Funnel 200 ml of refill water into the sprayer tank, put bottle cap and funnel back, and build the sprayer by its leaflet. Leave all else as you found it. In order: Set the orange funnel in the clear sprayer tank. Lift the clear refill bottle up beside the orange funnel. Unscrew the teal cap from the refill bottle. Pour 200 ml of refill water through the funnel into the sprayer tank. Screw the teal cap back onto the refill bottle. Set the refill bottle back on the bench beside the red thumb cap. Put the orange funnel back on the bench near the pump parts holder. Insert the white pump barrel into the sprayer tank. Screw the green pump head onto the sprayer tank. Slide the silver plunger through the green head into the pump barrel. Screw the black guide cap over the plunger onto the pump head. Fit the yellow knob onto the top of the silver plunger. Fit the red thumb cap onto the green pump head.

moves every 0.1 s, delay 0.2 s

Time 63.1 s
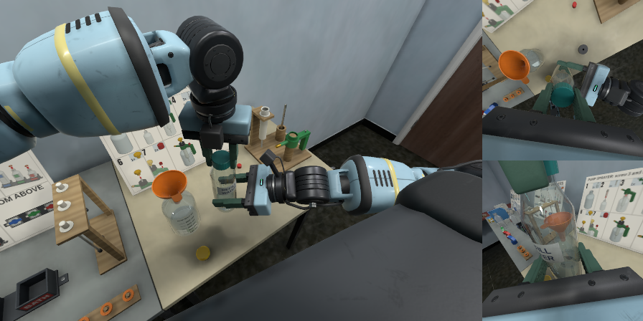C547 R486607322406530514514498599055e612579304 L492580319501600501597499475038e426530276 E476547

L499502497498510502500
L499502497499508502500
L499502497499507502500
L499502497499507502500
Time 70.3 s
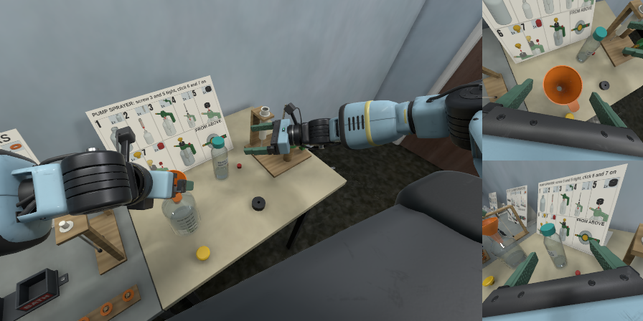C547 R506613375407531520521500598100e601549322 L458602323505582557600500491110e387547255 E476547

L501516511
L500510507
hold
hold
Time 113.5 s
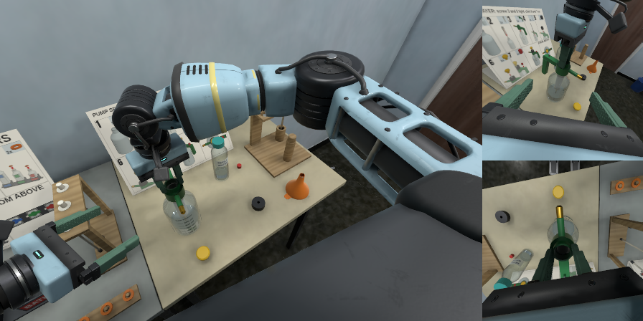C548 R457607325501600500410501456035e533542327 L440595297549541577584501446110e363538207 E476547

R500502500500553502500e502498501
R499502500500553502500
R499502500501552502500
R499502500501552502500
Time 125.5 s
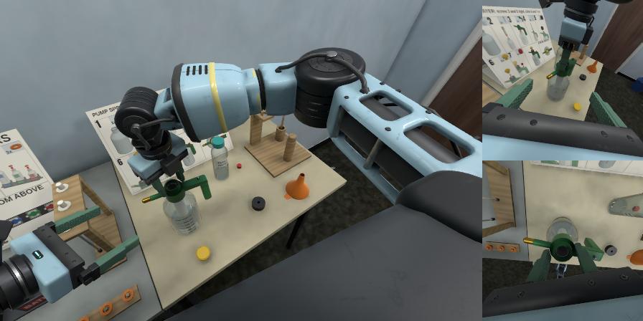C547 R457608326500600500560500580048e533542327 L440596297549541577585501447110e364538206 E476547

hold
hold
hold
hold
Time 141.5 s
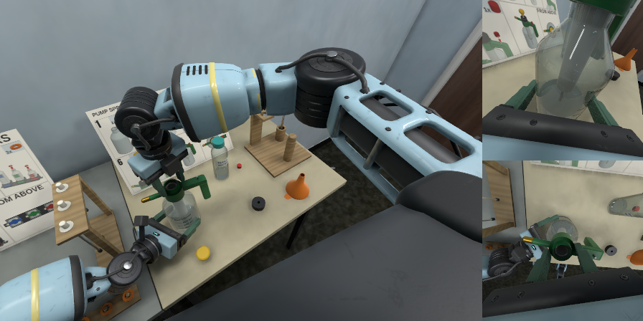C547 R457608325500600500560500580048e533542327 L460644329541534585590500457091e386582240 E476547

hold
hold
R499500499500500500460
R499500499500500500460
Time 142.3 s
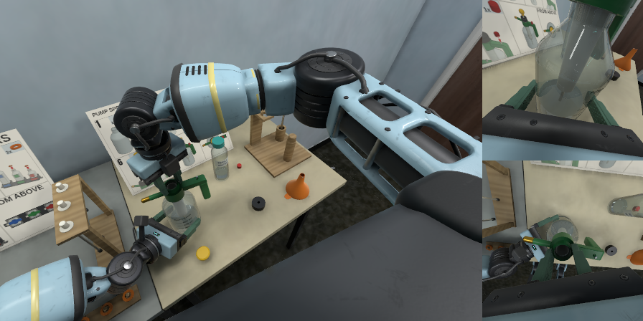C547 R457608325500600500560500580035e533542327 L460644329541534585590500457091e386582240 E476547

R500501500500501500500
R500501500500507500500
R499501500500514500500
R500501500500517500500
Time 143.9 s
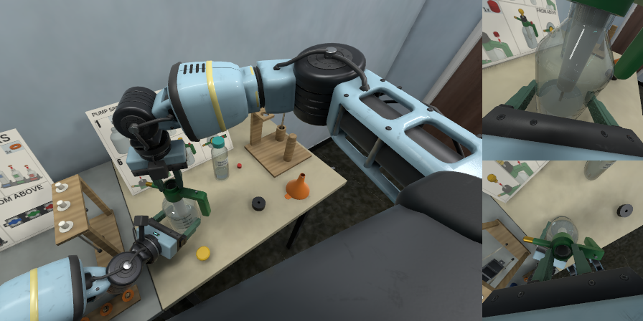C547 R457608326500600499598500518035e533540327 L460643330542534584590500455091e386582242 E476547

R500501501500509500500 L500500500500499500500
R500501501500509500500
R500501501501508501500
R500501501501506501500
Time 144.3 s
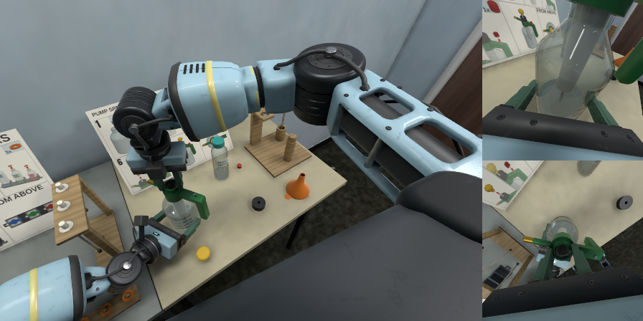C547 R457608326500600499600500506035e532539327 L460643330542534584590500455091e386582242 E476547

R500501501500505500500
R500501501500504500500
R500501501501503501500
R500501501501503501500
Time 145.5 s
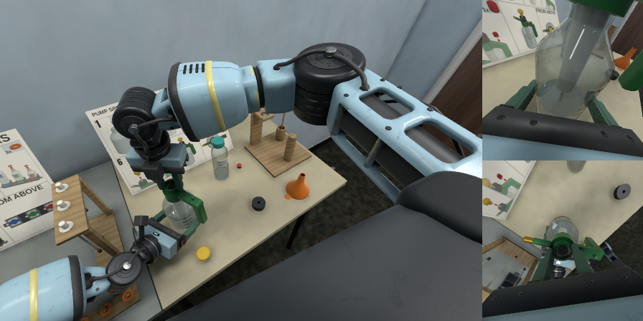C547 R457608326501600499600499493035e532539327 L460643330543534584589500455091e386582242 E476547

hold
hold
hold
hold
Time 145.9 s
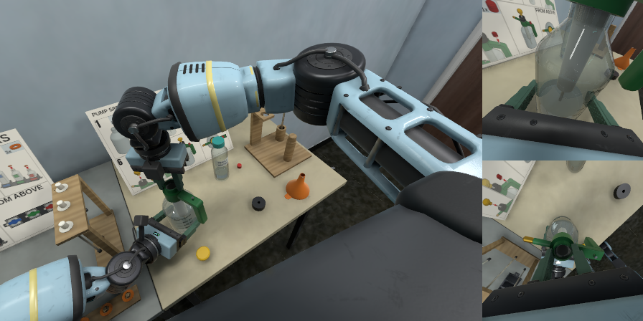C547 R457608326501600499600499493035e532539327 L460643330543534584589500455091e386582242 E476547

hold
hold
hold
hold
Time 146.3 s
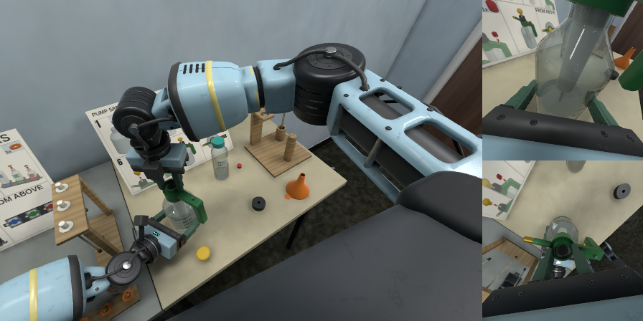C547 R457608326501600499600499493035e532539327 L460643330543534584589500455091e386582242 E476547

hold
hold
hold
hold
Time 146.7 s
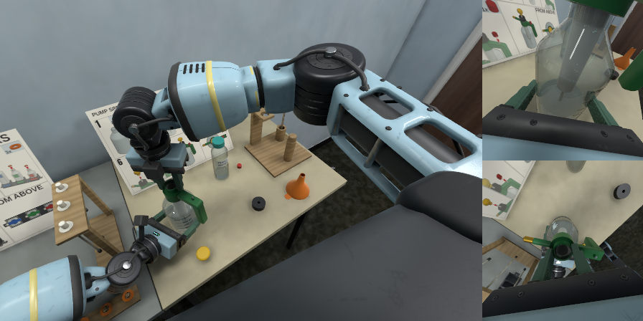C547 R457608326501600499600499493035e532539327 L460643330543534584589500455091e386582242 E476547

hold
hold
hold
hold
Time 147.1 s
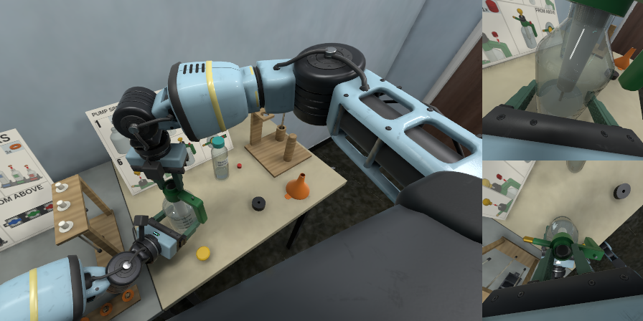C547 R457608326501600499600499493035e532539327 L460643330543534584589500455091e386582242 E476547

hold
hold
hold
hold
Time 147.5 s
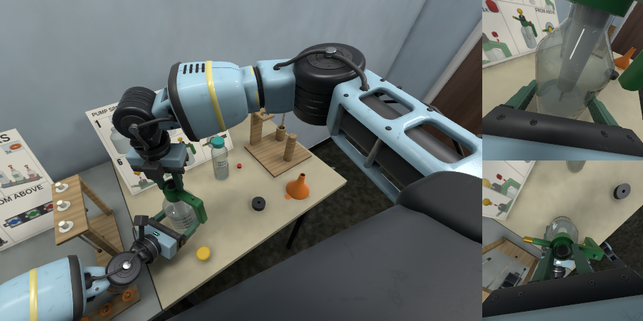C547 R457608326501600499600499493035e532539327 L460643330543534584589500455091e386582242 E476547

hold
hold
hold
hold
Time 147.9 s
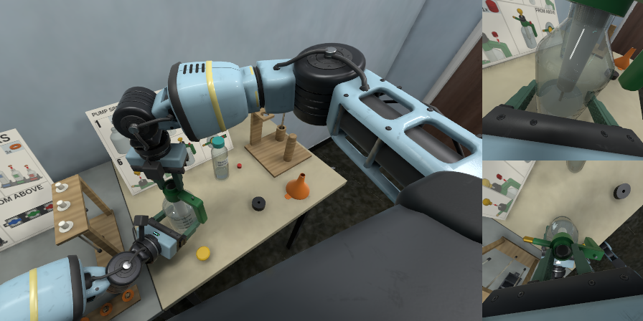C547 R457608326501600499600499493035e532539327 L460643330543534584589500455091e386582242 E476547

hold
hold
hold
hold
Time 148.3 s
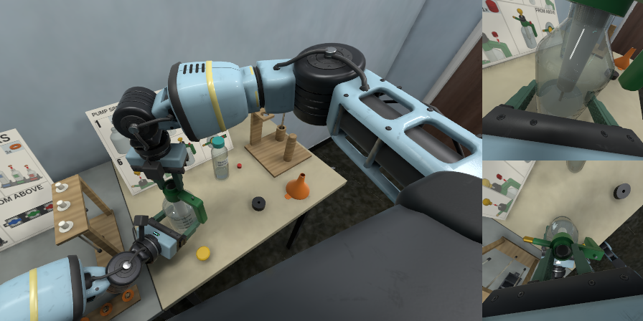C547 R457608326501600499600499493035e532539327 L460643330543534584589500455091e386582242 E476547

hold
hold
hold
hold
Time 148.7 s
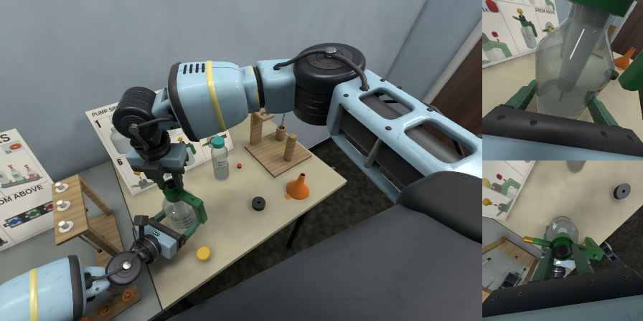C547 R457608326501600499600499493035e532539327 L460643330543534584589500455091e386582242 E476547

hold
hold
hold
hold
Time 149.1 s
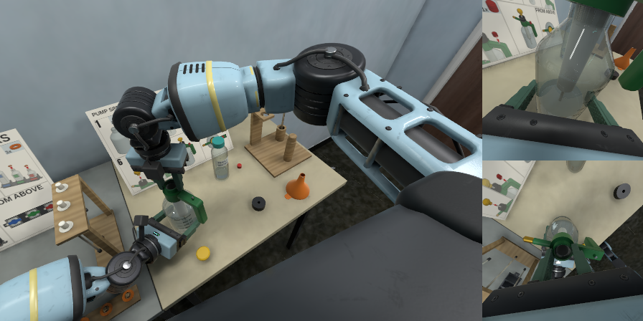C547 R457608326501600499600499493035e532539327 L460643330543534584589500455091e386582242 E476547

hold
hold
hold
hold
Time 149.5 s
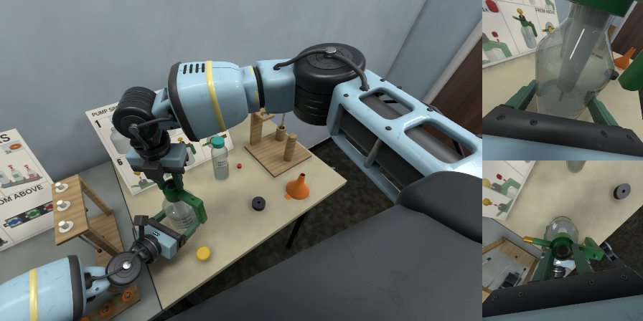C547 R457608326501600499600499493035e532539327 L460643330543534584589500455091e386582242 E476547

hold
hold
hold
hold
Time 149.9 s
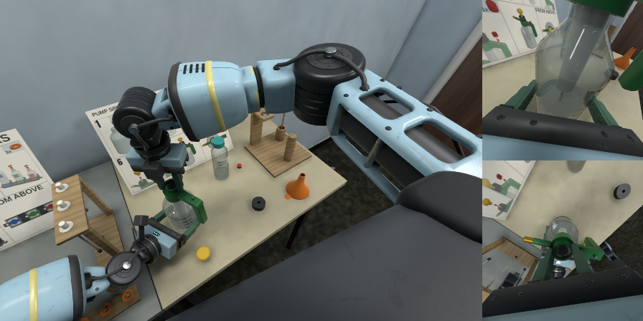C547 R457608326501600499600499493035e532539327 L460643330543534584589500455091e386582242 E476547

hold
R500500500500500500523
hold
hold
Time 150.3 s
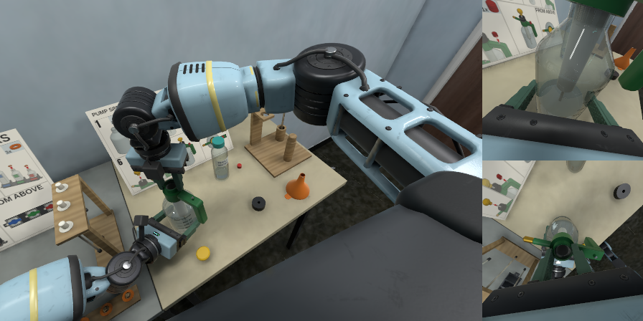C547 R457608326501600499600499493044e532539327 L460643330543534584589500455091e386582242 E476547

hold
R500499500
R501490501
R503481503501500500495
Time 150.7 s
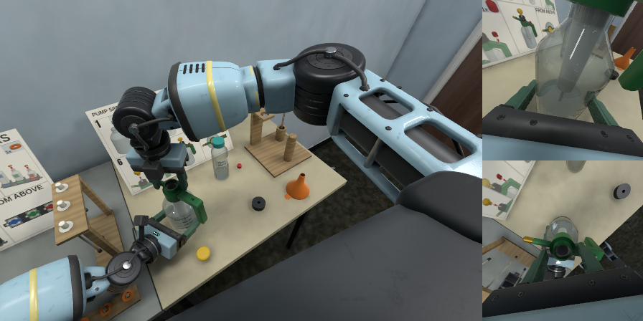C547 R457608326501600499600499493058e532539327 L460643330543534584589500455091e386582242 E476547

R515479514504499500500
R528482528506498500491
R537484537508498499500
R540486540509498499495
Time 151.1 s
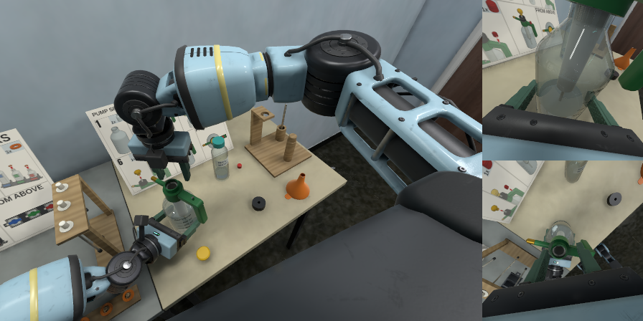C547 R464599333500600505600500494048e540534329 L460643330543534584589500455091e386582242 E476547

R540487540509498500500
R540487541509497500496
R540488541509497499500
R541490541509498499496e536491498
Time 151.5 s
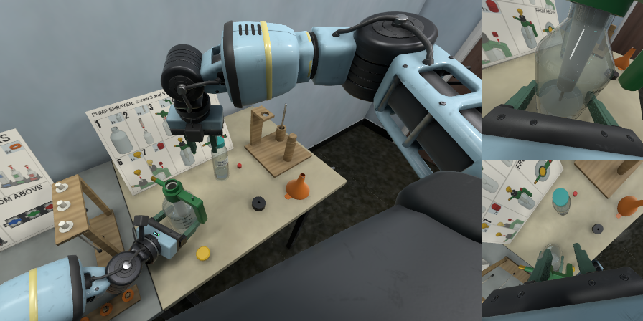C547 R482594350500598518600500498039e557530331 L460643330543534584589500455091e386582242 E476547

R541494541510498500500
R541496541510497500500
R541500541509498500500
R541502542510498500500
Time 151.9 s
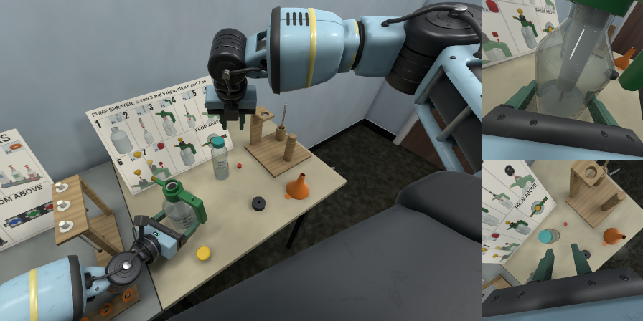C547 R500591369500595532600500502035e573528330 L460643330543534584589500455091e386582242 E476547

R541506541510497500500
R540508541510498500497e528508493
R540510541509498501500e525508493
R539511540509497501500e523510493
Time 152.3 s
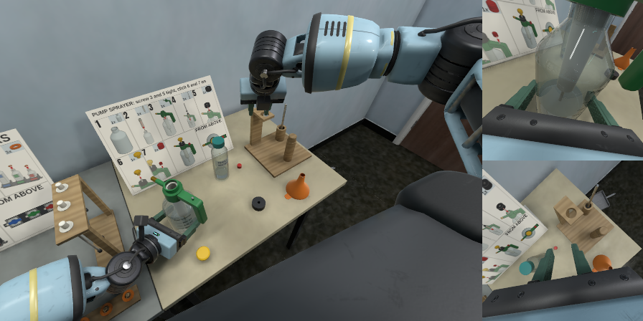C547 R518593387498589546600500505032e587532327 L460643330543534584589500455091e386582242 E476547

R540513540510498501500e521512493
R539513539510498501500e517512494
R534515537508498501500
R527517535507498501500
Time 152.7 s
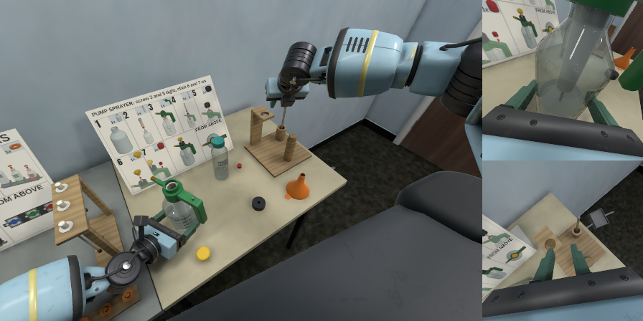C547 R536598405495581558600500509032e596537324 L460643330543534584589500455091e386582242 E476547

R514517527
R503516517
R497509508
R498503502
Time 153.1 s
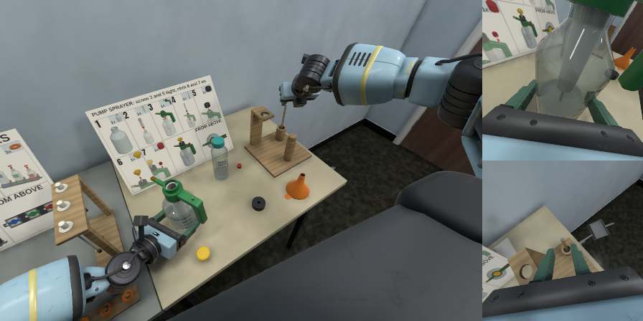C547 R543606417493578562599500511032e594542325 L460643330543534584589500455091e385582242 E476547

hold
hold
hold
hold
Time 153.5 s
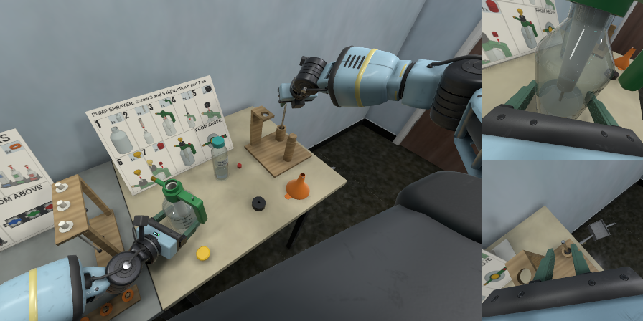C547 R543607417493578563599500511032e593542326 L460643330543534584589500455091e386582242 E476547

hold
hold
hold
hold
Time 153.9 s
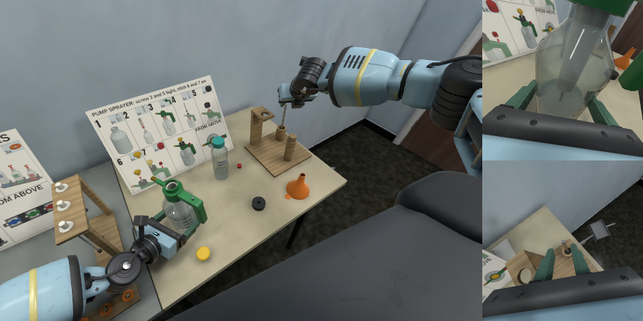C547 R543607417493578563599500511032e593542326 L460643330543534584589500455091e386582242 E476547

hold
hold
hold
hold
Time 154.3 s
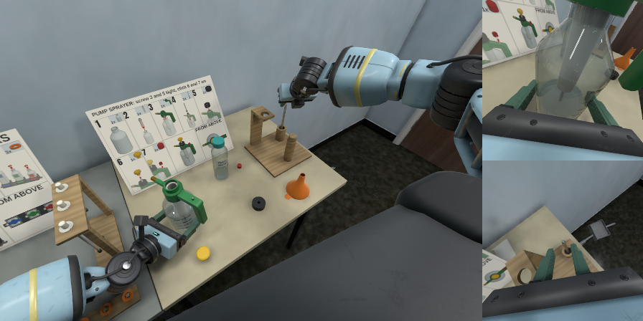C547 R543607417493578563599500511032e593542326 L460643330543534584589500455091e386582242 E476547

hold
hold
hold
hold
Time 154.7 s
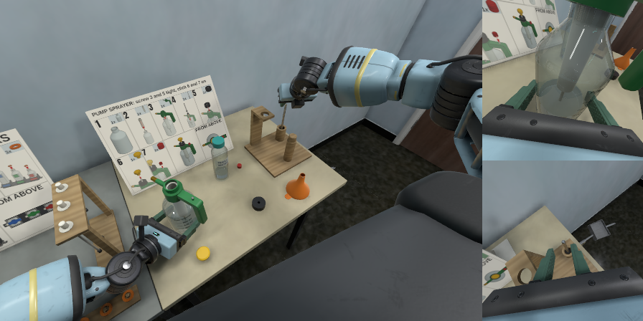C547 R543607417493578563599500511032e593542326 L460643330543534584589500455091e386582242 E476547

R500509508
R500518515
R500521516
R499517514
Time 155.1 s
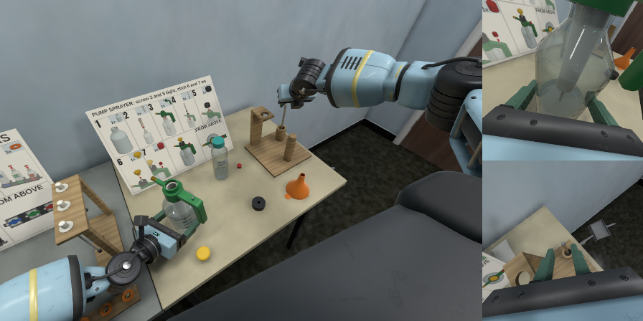C547 R542611420493578562599500511032e590545327 L460643329542534584590500456091e386582240 E476547

R499510508
R499503503501500500500
hold
R501500500500500500469
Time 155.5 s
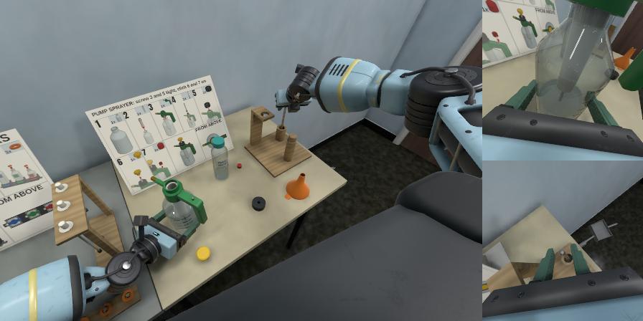C547 R543615424493577563599500511032e585548328 L460643330543534584589500455091e386582242 E476547

hold
hold
hold
hold
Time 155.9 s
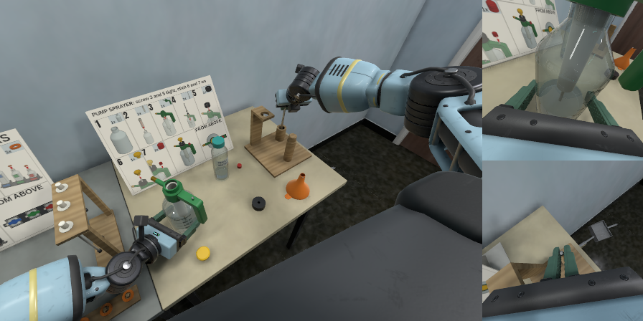C547 R543615424493577563599500511006e586548328 L460643330543534584589500455091e386582242 E476547

hold
hold
hold
hold
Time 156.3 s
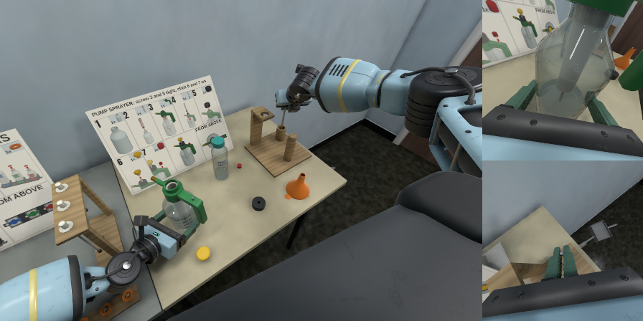C547 R543615424493577563599500511006e586548328 L460643330543534584589500455091e386582242 E476547

hold
hold
hold
hold
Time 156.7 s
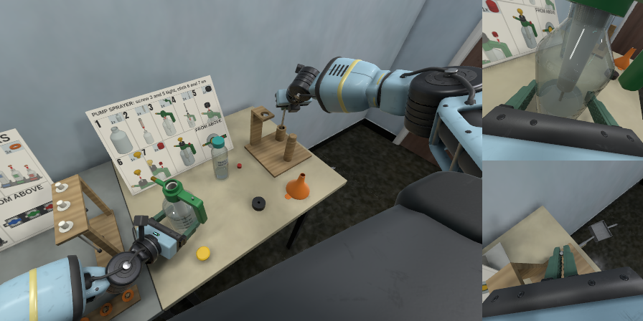C547 R543615424493577563599500511006e586548328 L460643330543534584589500455091e386582242 E476547

hold
hold
hold
R500488500
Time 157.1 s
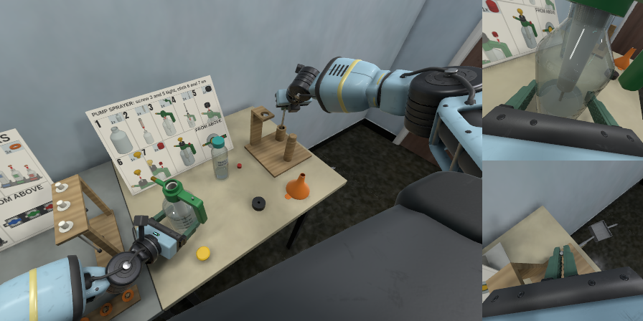C547 R543615424493577563599500511006e586548328 L460643330543534584589500455091e386582242 E476547

R500474500
R500459499e507479498
R499451498e507475497
R497444496500499500500e507475497
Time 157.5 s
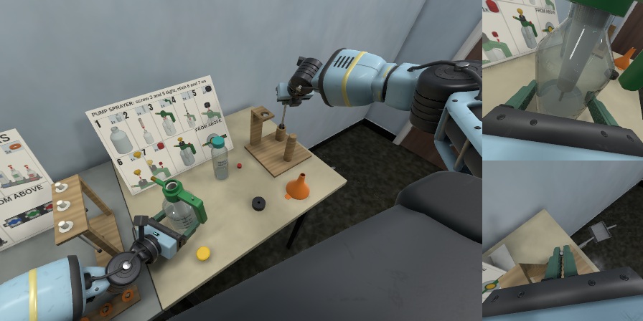C547 R543605424493577563599500511006e588543328 L460643330543534584589500455091e386582242 E476547

R493444492499498500500e507476495
R490443489500497500500e506476495
R489444487500497500500
R487446484500497500500
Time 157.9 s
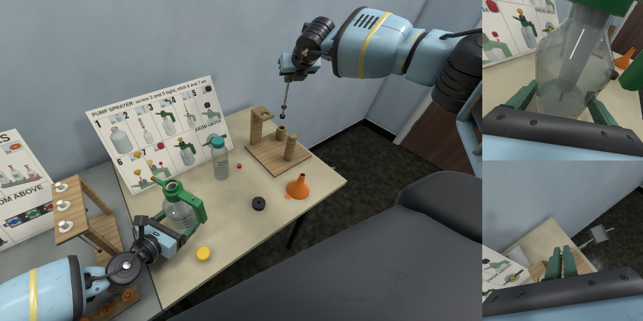C547 R540580421491577563599500514006e591532326 L460643330543534584589500455091e386582242 E476547

R483449481500496500500
R476457474500494500500
R470466467499492500500
R465479462499490499500e502487495
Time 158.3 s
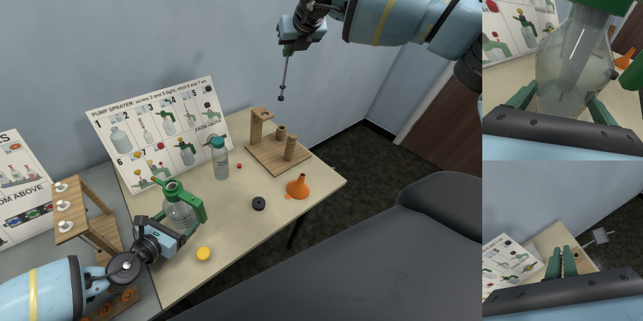C547 R532558412487577562598500520006e592523323 L460643330543534584589500455091e386582242 E476547

R461491458500489500500e501490497
R460500456500489500500e500494498
R461504456500489500500e497496500
R460505456500489500500e494496501
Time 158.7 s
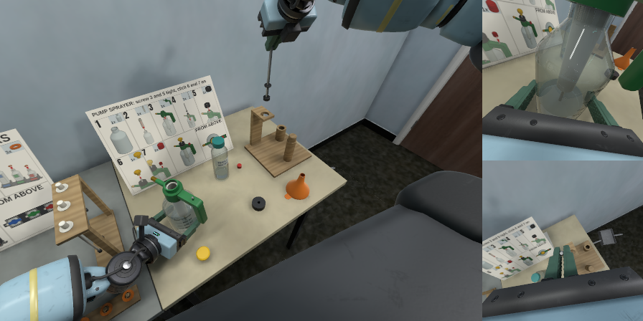C547 R515552394478577559593500535006e593519322 L460643330543534584589500455091e386582242 E476547

R459506456499489500500e490496503
R460506456499489500500e487496504
R460507455499489500500e483496504
R460506455500489500500e481494504
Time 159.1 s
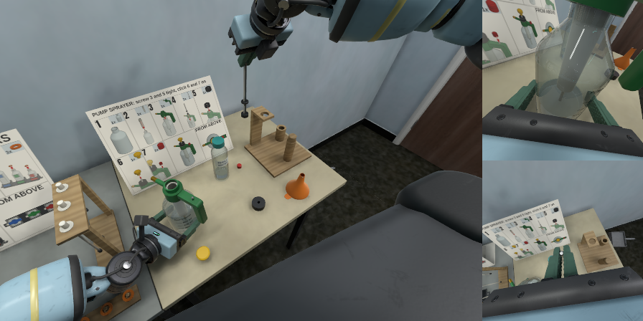C547 R497555374468577554586500551006e588518323 L460643329542534584590500455091e386582240 E476547

R460505455500489500500e479493504
R460505455500489500500e475495505
R460505455500489500500e472496505
R460506455500489500500e470493503
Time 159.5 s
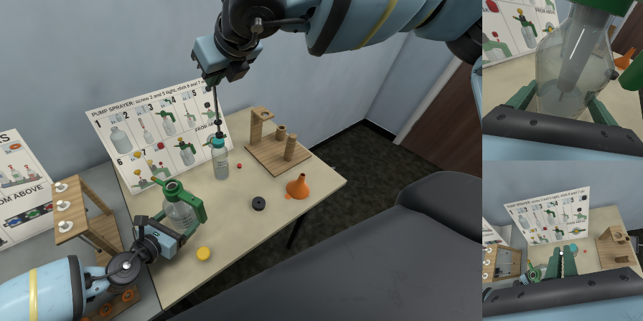C547 R480556354460577549577500564006e579514325 L460643330543534584589500455091e386582242 E476547

R460506455500489500500e467493502
R462505457500489500500e467495501
R466506461499490500500e469497500
R478508474499493500500
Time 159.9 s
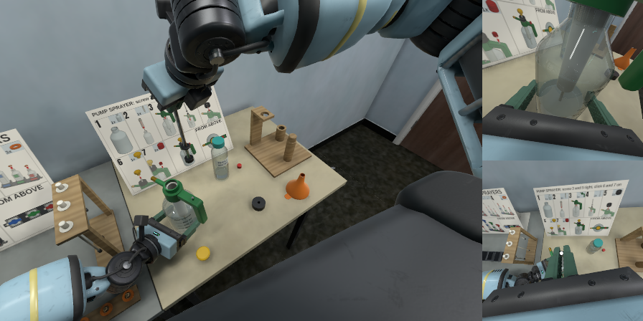C547 R462559335452577541565499576006e564512326 L460643330543534584589500455091e386582242 E476547

R490511488
R497508496500499501500
R499503499
hold
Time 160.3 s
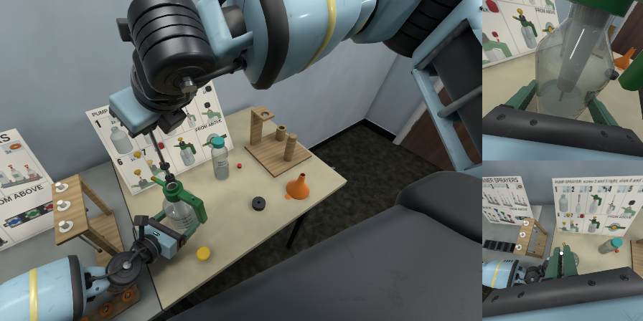C547 R456563327449578538560500580006e558513326 L460643330543534584589500455091e386582242 E476547

hold
hold
hold
hold
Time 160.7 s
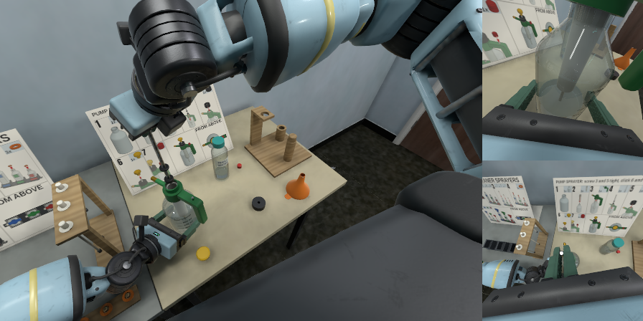C547 R456563327449577538560500580006e558513326 L460643330543534584589500455091e386582242 E476547

hold
hold
hold
hold
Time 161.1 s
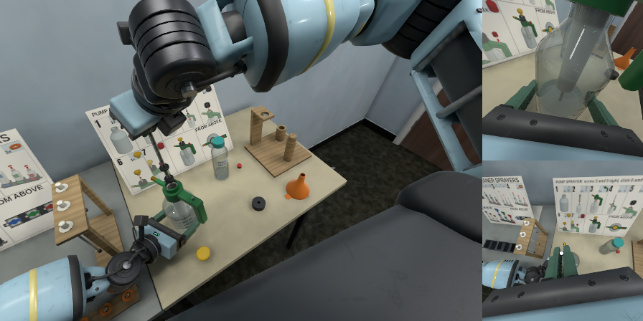C547 R456563327449577538560500580006e558513326 L460643330543534584589500455091e386582242 E476547

hold
hold
hold
hold
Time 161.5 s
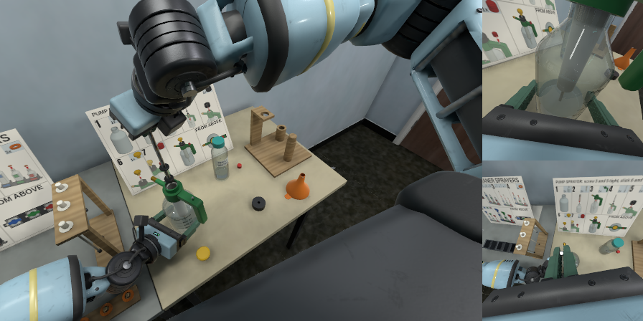C547 R456563327449577538560500580006e558513326 L460643330543534584589500455091e386582242 E476547

hold
hold
hold
hold
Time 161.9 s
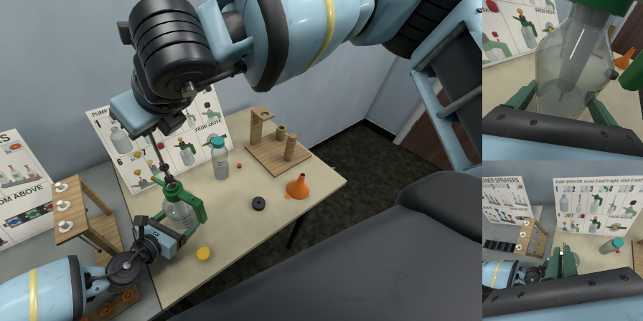C547 R456563327449577538560500580006e558513326 L460643330543534584589500455091e386582242 E476547

hold
hold
hold
hold
